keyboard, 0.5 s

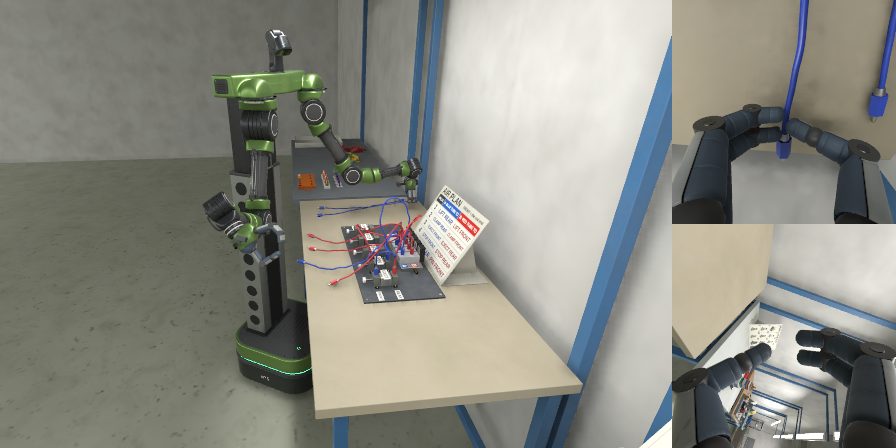R -160 522 1009, 96 16 -23, 24 -91 35, 24, tips 0 -21 130, 12 20 130, -12 20 131. L 423 768 2049, 5 100 -3, -9 3 100, 2, tips 0 11 129, 12 -8 131, -12 -9 131. Base. Camera 804, 0 40 91, 100 0 0

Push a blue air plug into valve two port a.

L> a8 r38 s20 k6 l3 x2
